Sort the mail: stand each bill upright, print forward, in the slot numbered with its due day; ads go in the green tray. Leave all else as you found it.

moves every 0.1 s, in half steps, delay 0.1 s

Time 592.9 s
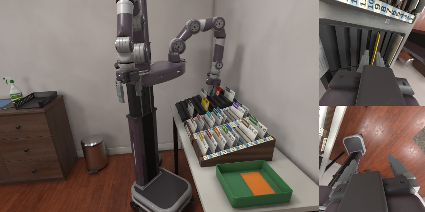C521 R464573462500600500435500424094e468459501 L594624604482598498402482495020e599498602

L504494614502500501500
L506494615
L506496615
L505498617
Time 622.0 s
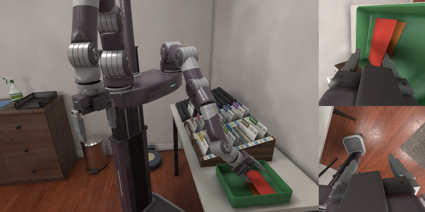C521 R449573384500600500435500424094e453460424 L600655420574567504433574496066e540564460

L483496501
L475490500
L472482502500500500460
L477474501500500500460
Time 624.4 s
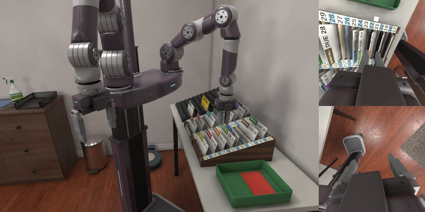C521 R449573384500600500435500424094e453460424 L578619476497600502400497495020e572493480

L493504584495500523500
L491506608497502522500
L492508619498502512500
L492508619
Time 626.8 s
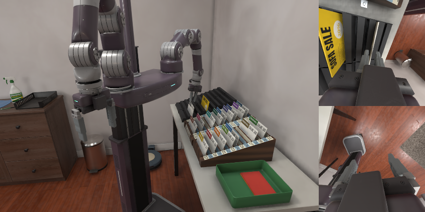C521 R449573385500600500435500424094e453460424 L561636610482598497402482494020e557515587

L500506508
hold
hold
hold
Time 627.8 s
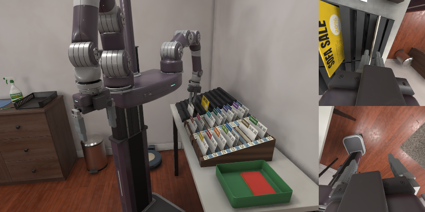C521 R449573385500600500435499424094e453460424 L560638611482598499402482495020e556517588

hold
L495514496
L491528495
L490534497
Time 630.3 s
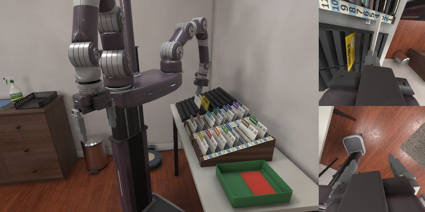C521 R449573385499600500435499424094e453460424 L570620591482598500402482495002e563499576

L538486392
L537486390
L538488392
L538488392
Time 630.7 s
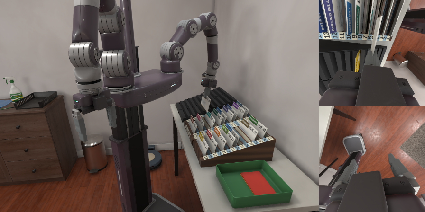C521 R449573385499600500435499424094e453460424 L579617569482598500402482495002e572494561

L538488392
L538488392
L538488392
L538488392
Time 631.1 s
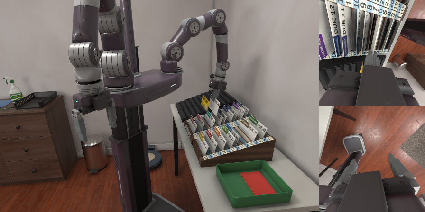C521 R449573385499600500435499424094e453460424 L587615546482598500402482495002e579491544

L539488395
L539488395
L537488394
L540488393
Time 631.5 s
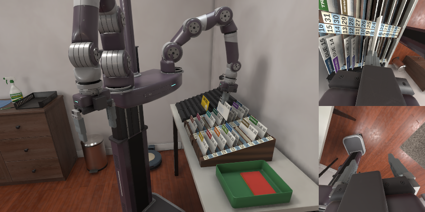C521 R449573385499600500435499424094e453460424 L596612524482598500402482495002e583490526

L540492393
L536500392
L533514395
L524530409
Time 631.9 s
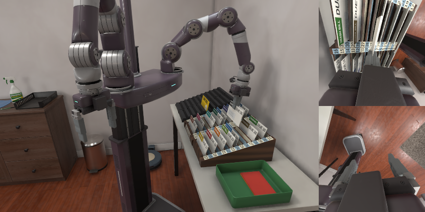C521 R449573385499600500435499424094e453460424 L604611501482598500402482495002e583492510

L515546433
L504550459
L497540482
L495524496
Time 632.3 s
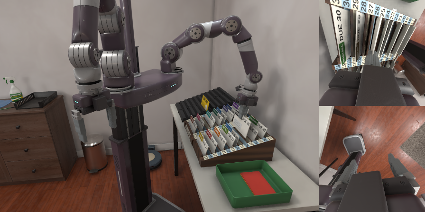C521 R449573384499600500435500424094e453460424 L607621489482598499402482495002e586502500

hold
hold
hold
hold
hold
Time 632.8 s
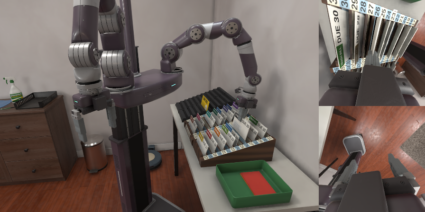C521 R449573385499600500435500424094e453460424 L606623488482598499402482495002e587504499

hold
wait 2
L497508503
L495520503
L493534502
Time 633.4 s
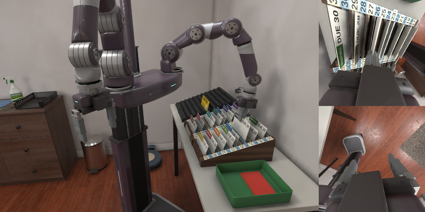C521 R449573385499600500435500424094e453460424 L606624489482598499402482495002e587505499

L491540501
L489542501
L489536501
L493524502
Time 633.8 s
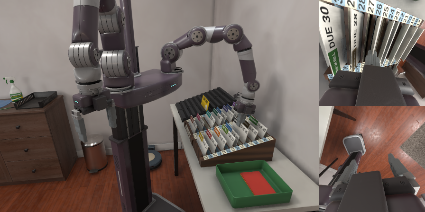C521 R449573384499600500435500424094e453460424 L605632489482598499402482495002e589512498

L496512501498500499510
L497504501498500499509
L497500501500500500500
hold
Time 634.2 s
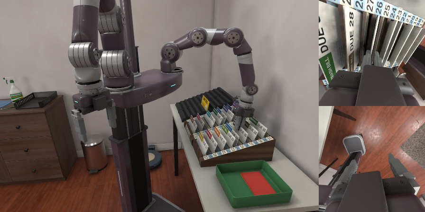C521 R449573385499600500435500424094e453460424 L604636489482598498402482495011e589515498

L499496502
L502484501
L503470503
L504456514
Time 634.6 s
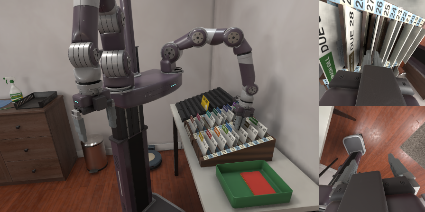C521 R449573384499600500435500424094e453460424 L604635489482598499402482495011e589514498

L503450530500500500509
L497456562
L490472591
L486484611
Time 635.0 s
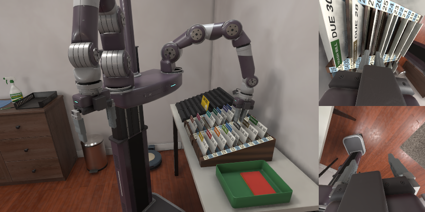C521 R449573384499600500435500424094e453460424 L605625495482598498402482495020e588505504

L482494616
L482498616
L482500616
L480500615
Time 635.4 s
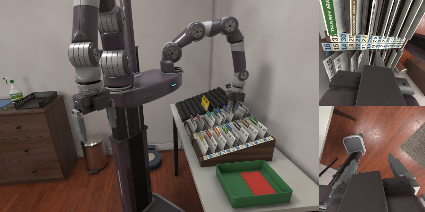C521 R449573385499600500435500424094e453460424 L602624519482598498402482495020e588502521

L480500615
L482502616
L482502616
L482502616
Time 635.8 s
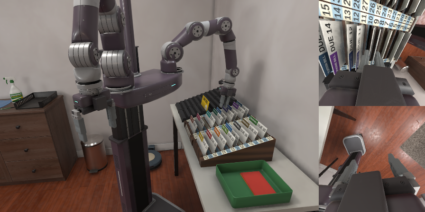C521 R449573385500600500435500424094e453460424 L599624544482598498402482495020e586502540

L482500616
L482500616
L482502616
L484502617
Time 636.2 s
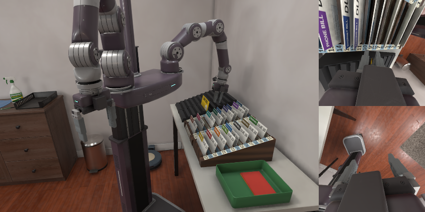C521 R449573385500600500435500424094e453460424 L595624568482598498402482495020e581504556

L482502616
L482504616
L483506614
L483510602
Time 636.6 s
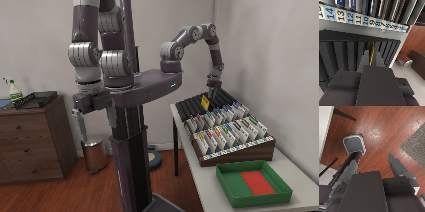C521 R449573385500600500435500424094e453460424 L592625593482598498402482495020e574509571

L484514583
L489516555
L493516529
L496508511
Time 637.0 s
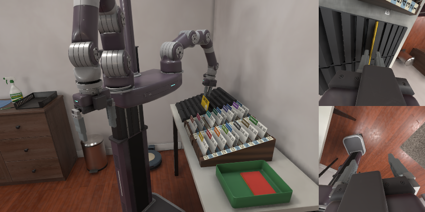C521 R449573385500600500435500424094e453460424 L589627611481598498402481495020e569517579

L499502502
hold
hold
hold
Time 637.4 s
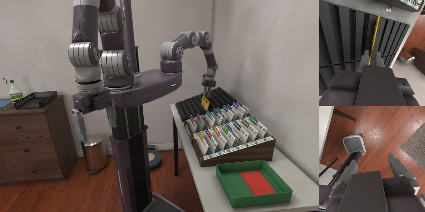C521 R449573385499600500435499424094e453460424 L588629612482598499402482495020e569519580

hold
L499498497
L499498496
hold
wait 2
